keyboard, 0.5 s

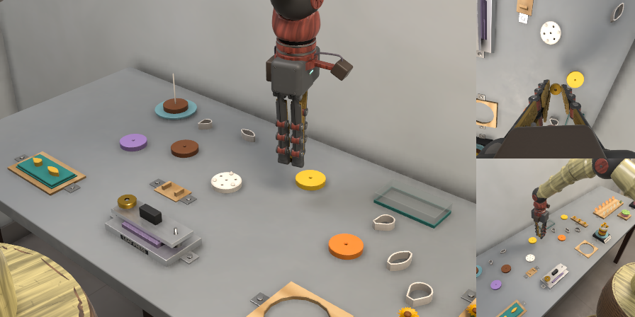R 82 632 1084, 1 100 0, 44 0 90, 25. Base. Camera 737, -1 51 86, 100 3 0

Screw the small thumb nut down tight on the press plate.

> a110 r1 s78 q46 x5
